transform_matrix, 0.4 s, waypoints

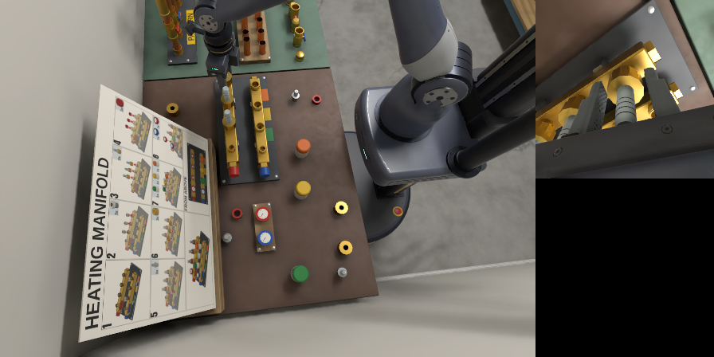R 543 -166 107, -1 0 -100, -31 -95 0, 44. Base. Camera 507 369 801, -6 -31 -95, -99 12 3
matrix: 0.949 -0.315 -0.008 0.543 -0.315 -0.949 0.004 -0.166 -0.009 -0.002 -1.000 0.107; gripper: 0.044
base: 0.000 0.000 0.000

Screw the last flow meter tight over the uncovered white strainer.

matrix: 0.823 0.569 -0.009 0.543 0.569 -0.823 0.000 -0.166 -0.007 -0.006 -1.000 0.107
